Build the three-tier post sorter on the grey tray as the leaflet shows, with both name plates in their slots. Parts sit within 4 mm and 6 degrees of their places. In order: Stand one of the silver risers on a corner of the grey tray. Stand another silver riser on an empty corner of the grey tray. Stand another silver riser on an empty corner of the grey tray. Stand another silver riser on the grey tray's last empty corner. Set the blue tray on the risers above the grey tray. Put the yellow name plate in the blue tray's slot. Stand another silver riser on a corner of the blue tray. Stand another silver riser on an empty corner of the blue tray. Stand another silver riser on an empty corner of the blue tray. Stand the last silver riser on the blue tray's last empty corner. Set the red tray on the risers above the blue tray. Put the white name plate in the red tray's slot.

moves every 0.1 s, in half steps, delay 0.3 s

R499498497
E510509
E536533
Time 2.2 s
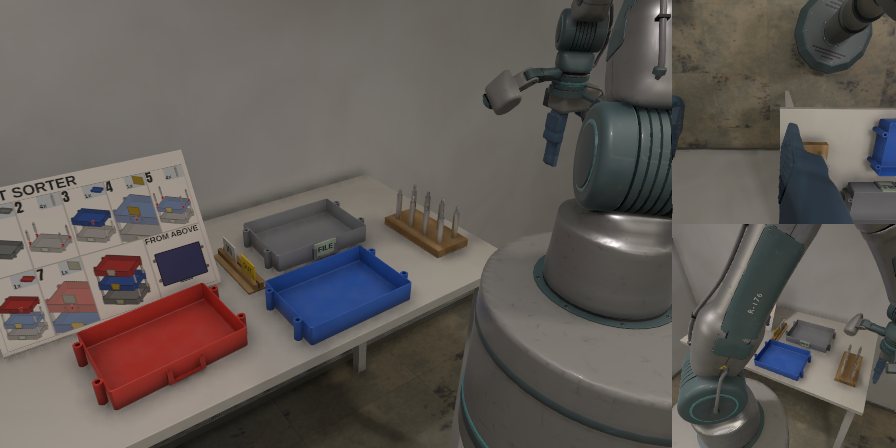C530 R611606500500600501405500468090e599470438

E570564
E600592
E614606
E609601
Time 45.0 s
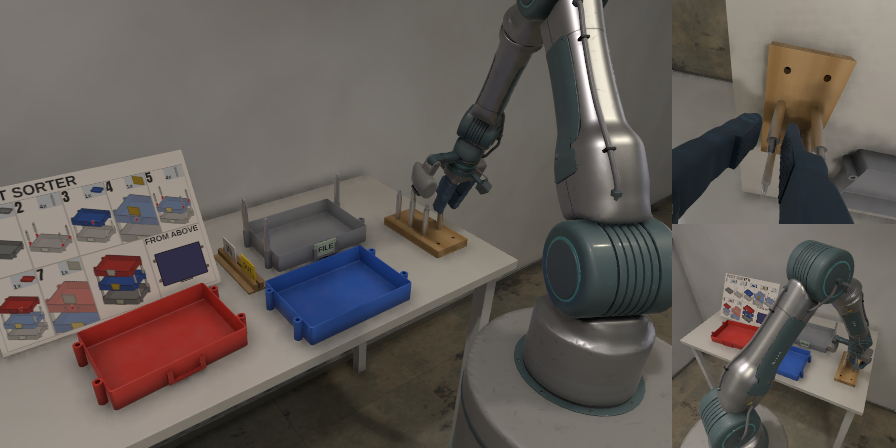C530 R563653535481592534412500452025e581519455

hold
hold
R499498497500500500475
R501498498
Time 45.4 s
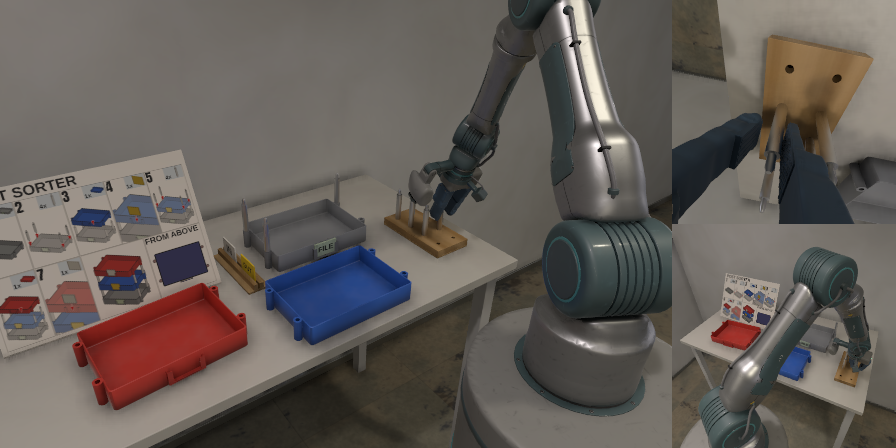C530 R562657537481592534412500452025e581521458

hold
hold
hold
hold
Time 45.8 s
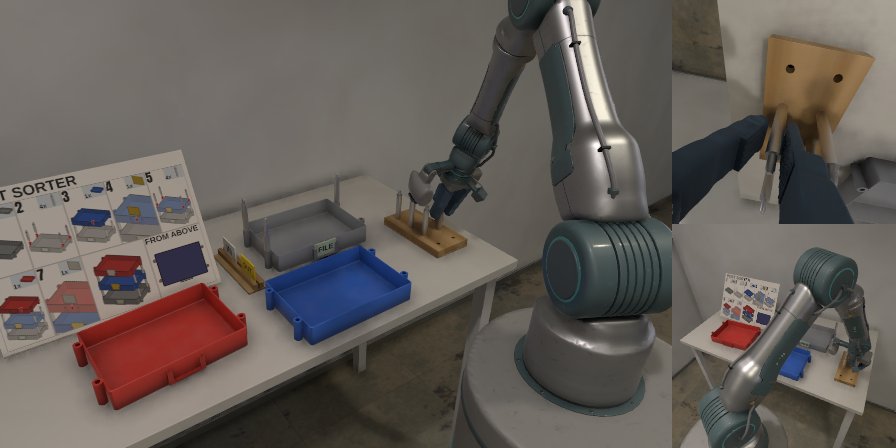C530 R563657537481592534412500452013e581521458

R501498498
hold
R501496498
R501480498
R501460498
R496440503
R490428510
R477414522
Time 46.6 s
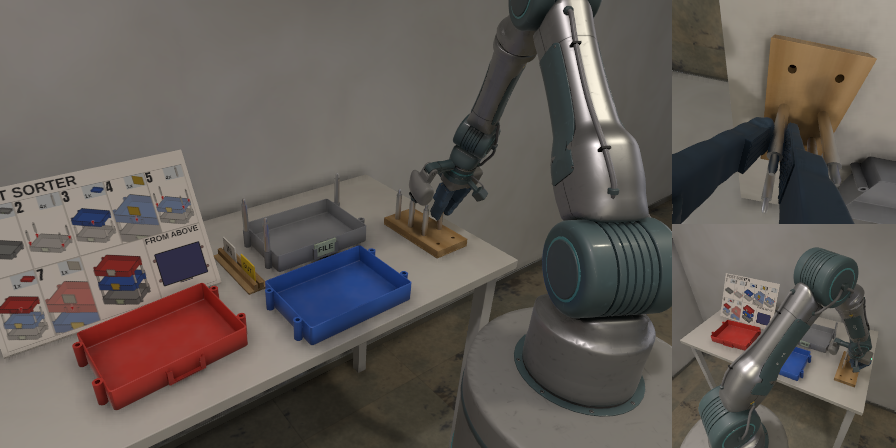C530 R563654537481592534412500452013e581519456

R466404534
R449404538
R436416533
R414446519
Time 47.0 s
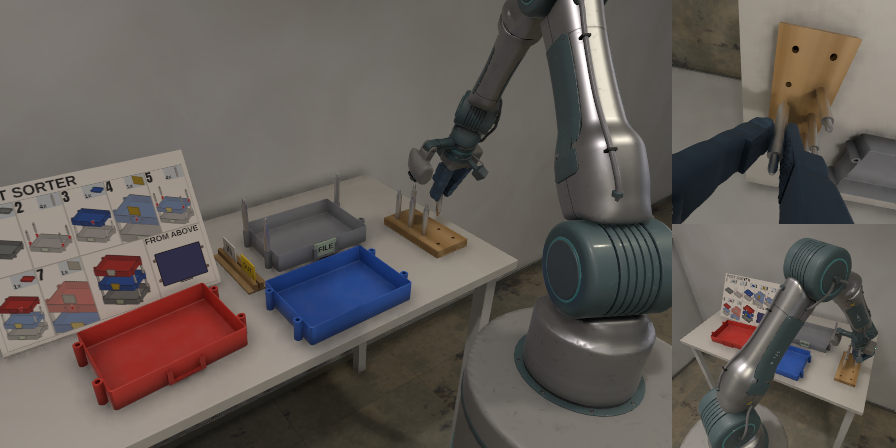C530 R560639540481592534412500452013e580513449

R399480502500500500500
R392516484
R394536474
R398550469502500501500
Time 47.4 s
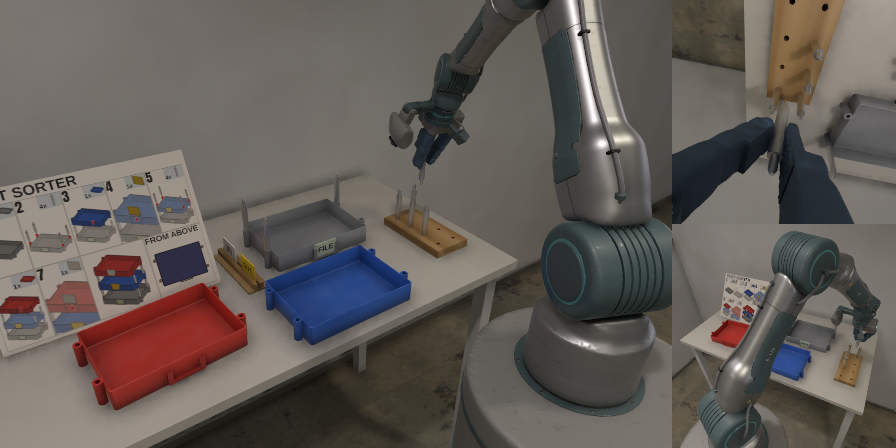C530 R545625546482592534412500452013e573513447

R405554469
R425550475
R449544481
R474538490
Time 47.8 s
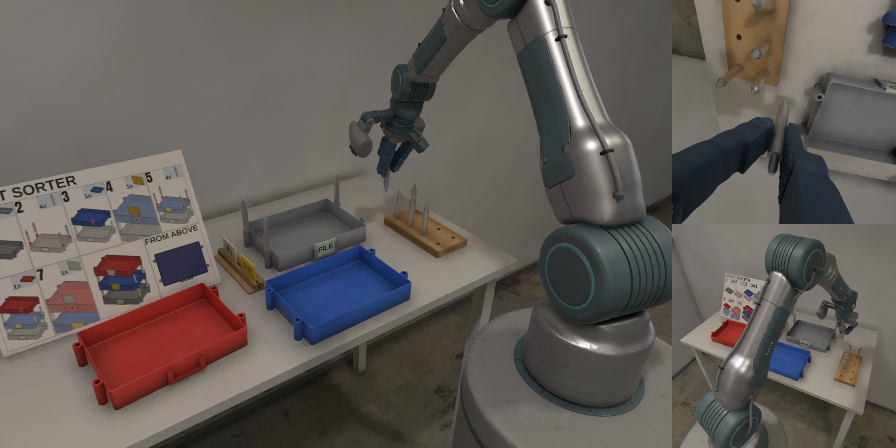C530 R523633541482592534412501452013e562517449

R491532495
R499520497
R501508498
hold
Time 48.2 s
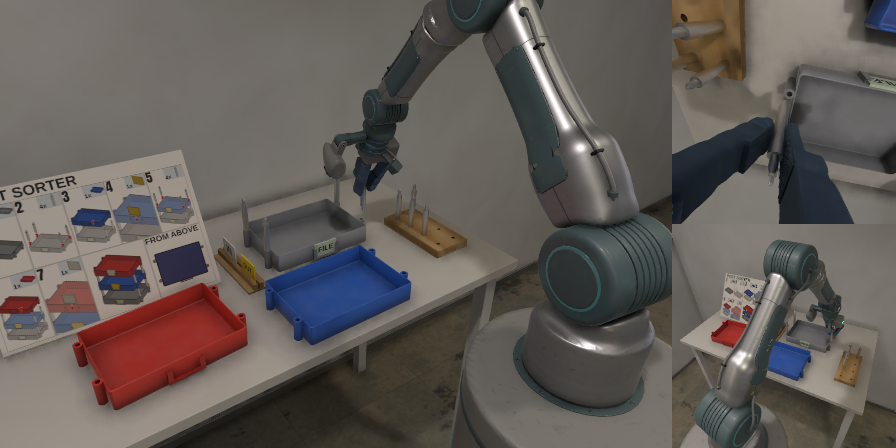C530 R514643538482592534412501452013e557522452

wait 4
R505496498
hold
hold
hold
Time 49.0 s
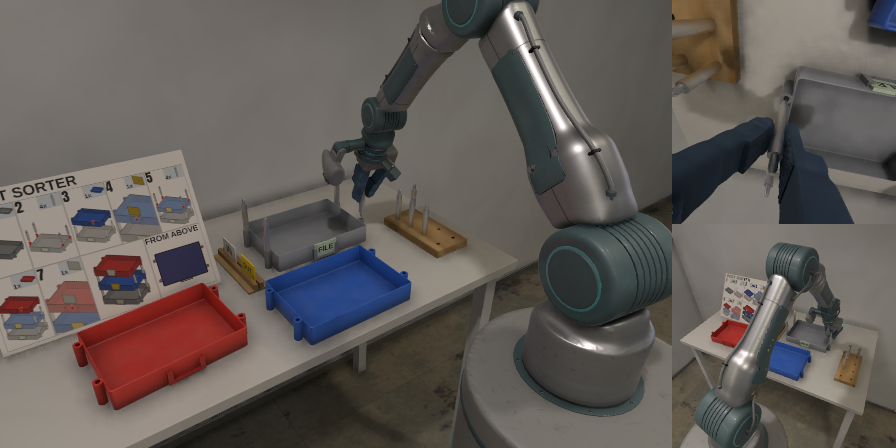C530 R514645538482592534412501452013e557522452

hold
R499498497
R497502496
R497506496
R501508498
R503508499
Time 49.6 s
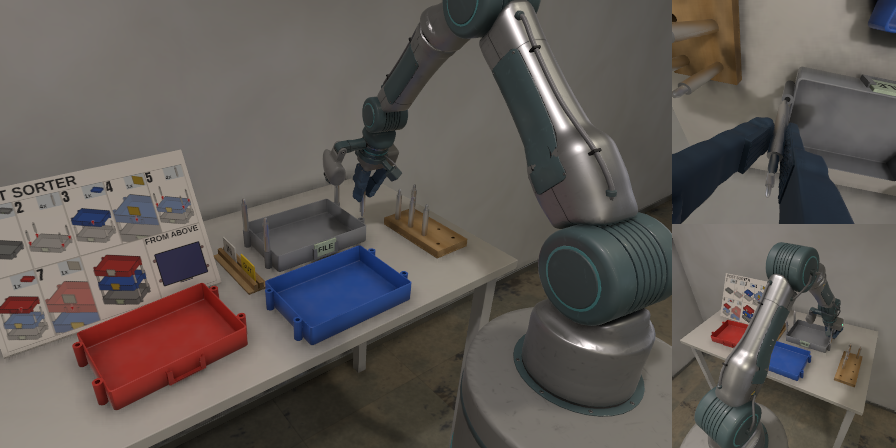C530 R514645538482592534412501452013e557522452

R503508499
R501508498
R501508498
R501508498
